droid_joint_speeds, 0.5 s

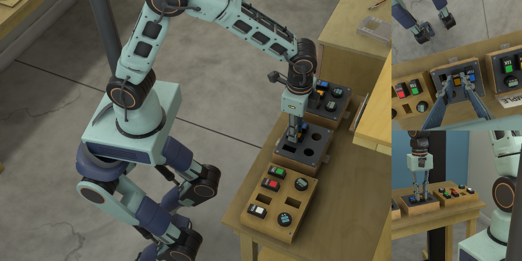R joints 5 21 13 109 -6 51 23, 475 48 73, 0 0 -100, 21 98 0, 21. Torso joints 269. Camera 549 -845 1165, -25 59 -77, 96 28 -9

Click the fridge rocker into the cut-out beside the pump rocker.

[-0.01, 0.07, -0.01, 0.01, -0.02, -0.08, 0.02, 1.00, -0.002]
